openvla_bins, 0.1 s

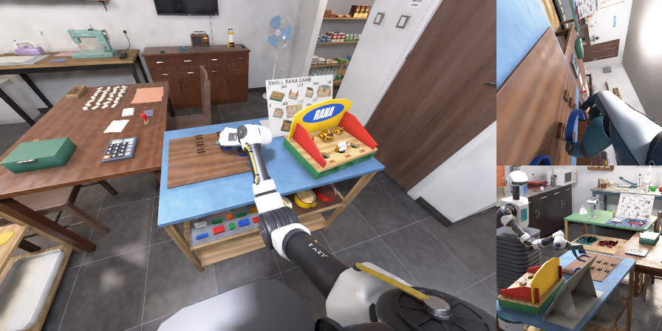R -100 -97 770, -21 4 98, -97 -14 -20, 41, tips 15 8 124, 15 84 125, 7 44 63, -10 43 56, -22 42 51. Base. Head -17 41. Camera 1375, 3 -69 -72

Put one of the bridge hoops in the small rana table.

137 126 124 123 131 142 67 128 128 128 128 128 128 128 128 128 128 128 128 128 128 128 128 128 128 128 128
